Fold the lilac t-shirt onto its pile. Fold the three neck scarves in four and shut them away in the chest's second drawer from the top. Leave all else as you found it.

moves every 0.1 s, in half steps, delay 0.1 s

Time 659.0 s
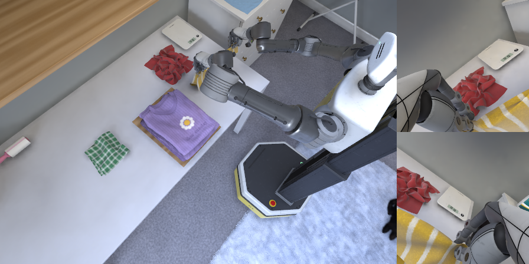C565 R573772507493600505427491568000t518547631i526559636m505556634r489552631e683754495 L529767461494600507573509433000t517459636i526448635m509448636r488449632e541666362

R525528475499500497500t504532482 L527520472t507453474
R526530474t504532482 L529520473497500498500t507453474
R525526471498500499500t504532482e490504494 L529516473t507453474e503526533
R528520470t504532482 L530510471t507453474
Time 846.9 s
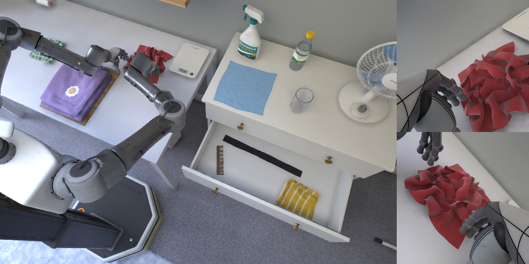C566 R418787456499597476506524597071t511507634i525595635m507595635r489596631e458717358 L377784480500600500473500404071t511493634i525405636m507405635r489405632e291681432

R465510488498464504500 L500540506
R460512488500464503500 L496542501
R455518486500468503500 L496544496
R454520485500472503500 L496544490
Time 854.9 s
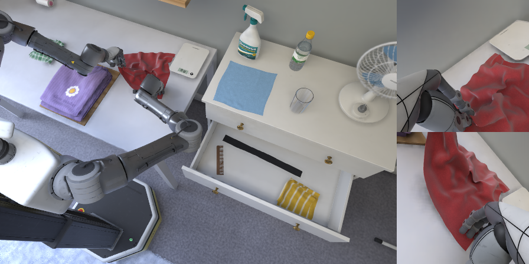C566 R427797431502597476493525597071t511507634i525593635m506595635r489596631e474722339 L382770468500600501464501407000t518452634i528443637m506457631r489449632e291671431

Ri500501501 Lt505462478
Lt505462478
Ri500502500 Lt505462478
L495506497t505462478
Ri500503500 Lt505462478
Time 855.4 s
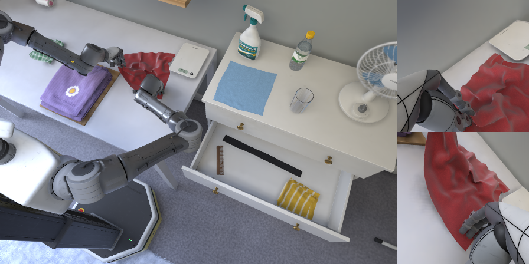C566 R427797431502597475493525597071t511507634i525593636m506595635r489596631e474722339 L382770468500600500464500407000t518452634i528443637m506457631r489449632e291671431

Lt505462478
L496506496t505462478
Lt505462478
R498506491i501503499 L496506493t505462478
R498506486497502500500 L496504487t505462478
R500506479 L497504479499502501500t505462478
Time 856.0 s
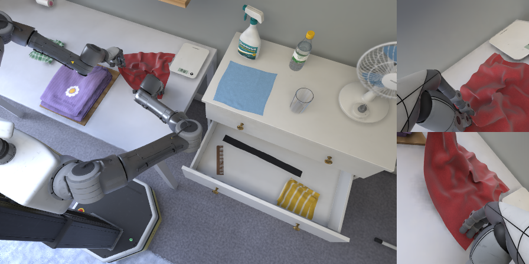C566 R427797431502597475494525597072t511507634i525595635m506595635r489596631e474722339 L381770467500600500464500407000t518452634i528443637m506457631r489449632e291671431

R502506469497504500500i500501500 L496504469t505462478
R502508463497506500500i500499500 L498504462497502503500t505462478
R502508460497506500500 L499504460t505462478e548516503
R502508460497506500500i500498501 L499506460497502503500t505462478
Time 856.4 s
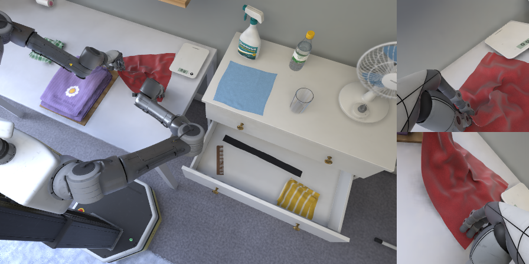C566 R427797425501597475497525597073t511507634i525596635m506595635r489596631e476723335 L382770461500600499463499407000t518452634i528443637m506457631r489449632e290671431

R502508460497506500500 L498504462t505462478
R502506460497506500500 L497504460497502503500t505462478
R502508460496508498500 L498506459497504503500t505462478
R502508460496508498500 L499504460497504503500t505462478
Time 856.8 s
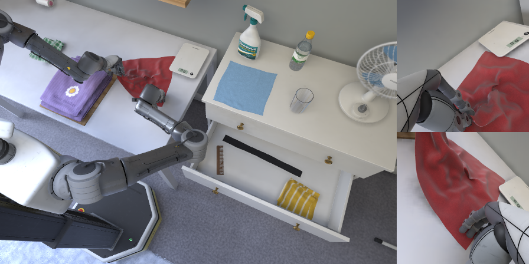C566 R428797418499597476502524597072t511507634i525595636m506596635r489596631e479724329 L382770453499600497461497408000t518452634i528443637m506456631r489449632e291670431

R502508460497506500500m500499500e492504509 L499504460497502503500t505462478
R502508460497506500500i499499499 L499504460497502503500t505463478
R502508460497506500500 L499506460497502503500t505463478
R502508460497506500500 L498506462497502503500t505462478
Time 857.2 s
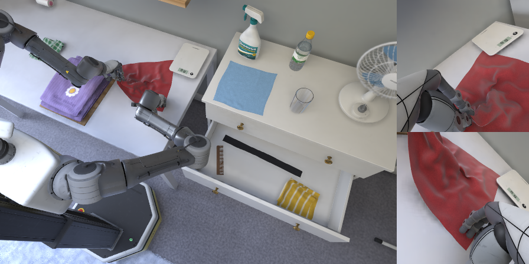C566 R429797411498597476507524597071t511507634i525594635m507595635r489596631e482724324 L382770445498600495460495409000t518452634i528443637m506456631r489449632e293670431

R501506462496506498500 L497504460497502503500t505462478e538512501
R498506462496506498500i500501501 L497504460497502503500t505463478
R495506461497506500500 L494506460497504503500t505463478
R494506460497508500500 L489508461496502504500t505463478
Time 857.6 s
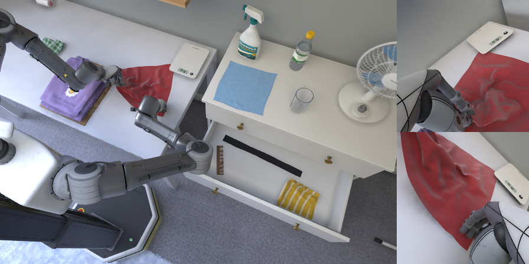C566 R429797403497597476511525596072t511507634i524595635m507595635r489596631e483725319 L382770437497600494458493409000t518452634i528442637m506456631r489449632e295669431

R494508460497508500500i501499500 L488508462t505463478
R494508463499506499500 L488508462496502504500t505463478
R492508461497506500500 L488508462496502504500t505463478
R492508461497506500500 L489506461496502504500t505463478e523512501
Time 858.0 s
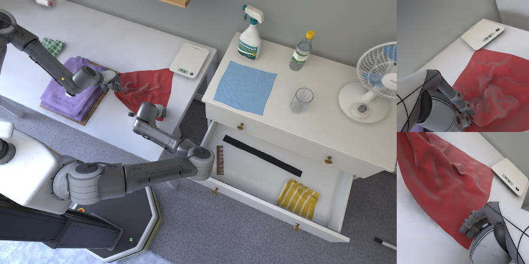C566 R429797396496597476516524596071t511507634i525595635m507595635r489596631e485727313 L380771430496599491457490410000t518452634i528442637m506456631r489449632e295670431

R492508461497506500500 L489508461t505463478e527510500
R492508461496506498500 L489508461497502503500t505463478
R492508461496506498500e495502512 L489508461496502504500t505463478
R492508461497506500500m500501500e497502508 L488508462496500504500t505463478
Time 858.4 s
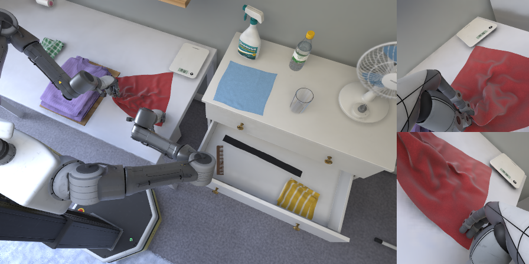C566 R427797389494597476521524595071t511507634i525595635m507595635r489596631e486728309 L378771422494599488456487411000t518452634i528442637m506456631r489449632e296670431

R492508461497506500500e497504508 L488508462496500504500t505463478
R494508463497506500500e495506510 L488508462496502504500t505463478
R493508468497506500500e494504514 L492506470t505463478
R494508476 L493506477t505463478
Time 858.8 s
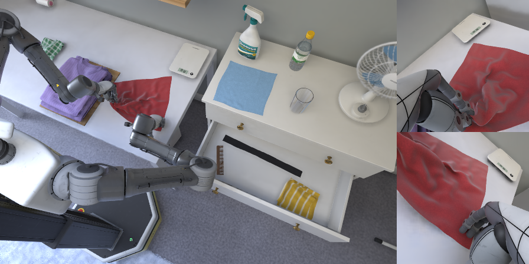C566 R427797382493597477526524594072t511507634i525595635m507595635r489596631e486729304 L376772415492599485456483412000t518452634i528442637m506456631r489449632e298671431

Ri499500500 Lt505463478
Rm500499501 Lt505463478
Lt505463478
Lt505463478
Ri500501500 Lt505463478
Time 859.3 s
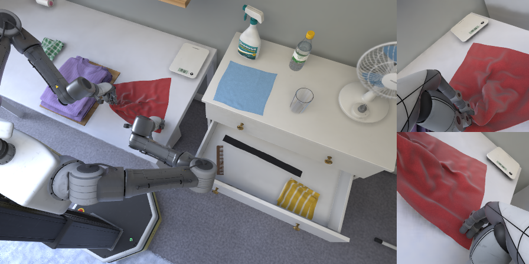C566 R426797381493597477526525593071t511507634i524594635m507594635r489596631e486729302 L376772413492599485456483412000t518452634i528442637m506456631r489449632e299671431

Lt505463478
L495508494t505463478
Rm499501500 L492512494t505463478
L488518495t505463478
L485526495t505463478
L482530495t505463478
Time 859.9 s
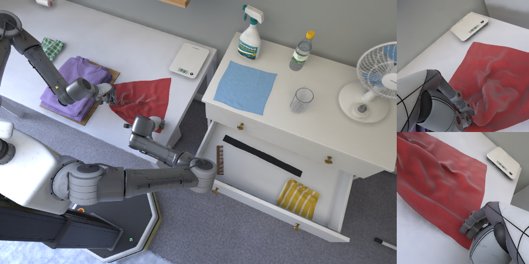C566 R426797381492597477526525593071t511507634i524595635m506594635r489596631e486729303 L375774413492599485456483412000t518452634i528442637m506456631r489449632e298673431

L482530495t505463478
Ri501501500 L487528498t505463478
Rm500501501 L497528505t505463478
L501528510t505463478
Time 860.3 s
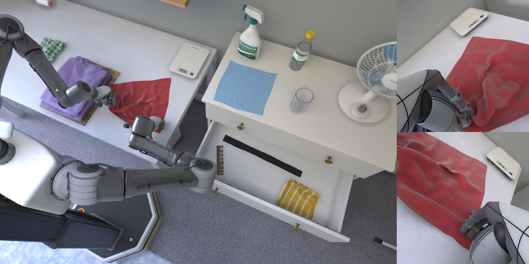C566 R426797381492597477526525593071t511507634i524595635m506595635r489596631e486729302 L372779413492599485456483412000t518452634i528442637m506456631r489449632e296678432

L502528511t505463478
L504526510t505463478e514518501
Rm500502500 L504526510t505463478e518516500
L502526511t505463478
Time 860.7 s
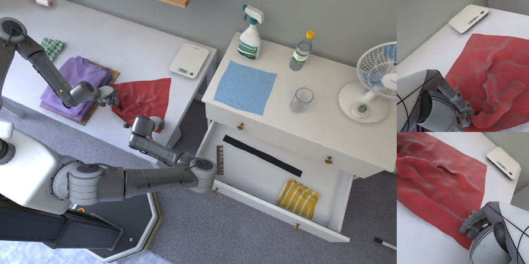C566 R426797381493597477526525593071t511507634i525595635m506594635r489596631e486729303 L373784417492599485456483412000t518452634i528442637m506456631r489449632e296682432

L504526513t505463478
L505524514t505463478
L508522515501500499500t505463478
L508522515t505463478
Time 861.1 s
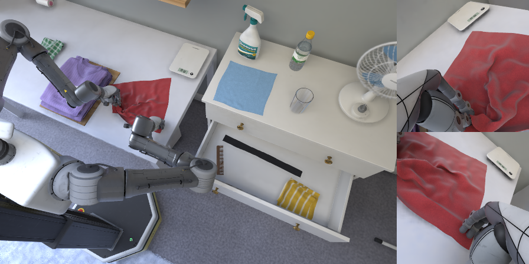C566 R426797381493597477526525593072t511507634i525595635m506595635r489596631e487729303 L375789420492599485456483412000t518452634i528442637m506457631r489449632e297685432

L506522513503500500500t505463478
L508522515504500499500t505463478
L509522513t505463478
L505520512503500500500t505463478
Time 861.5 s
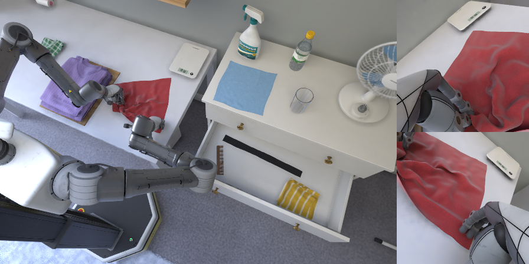C566 R426797381492597477526525593072t511507634i525595635m506595635r489596631e487729303 L378793424493599486456485412000t518452634i528442637m506457631r489449632e298688432

L502516509t505463478e526516499
Rm501502501 L500510503t505463478e523512498
L499506499t505463478e520510498
Lt505463478e520510498
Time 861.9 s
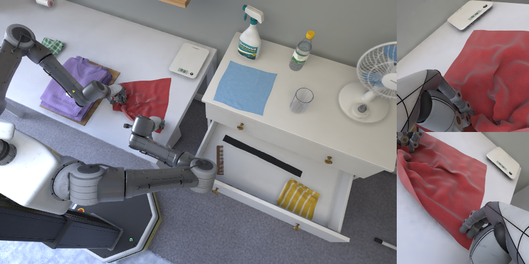C566 R426797380492597477526525593072t511507634i525595635m507595635r489596631e487729303 L379796427493599488456486412000t518452634i528442637m506457631r489449632e299690432

Rm500502500 Lt505463478
Lt505463478
Ri499500500 Lt505463478
Lt505464479i491528486m500503497
Lt502478489i494516493m500495501r500493501
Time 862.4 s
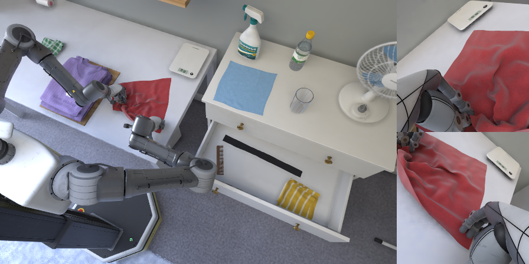C566 R426797381493597477526525593072t511507634i525595635m507595635r489596631e486729303 L379796427493599488456486412000t518452634i528442637m506457631r489449632e299690432

L497502497t498504498i498496499m501484503r500486501
Lt496521502i498486499m501473505r500482501
Lt496523501i499483499m501475504r500484499
Lt497518501i499488499m501484502r500491499
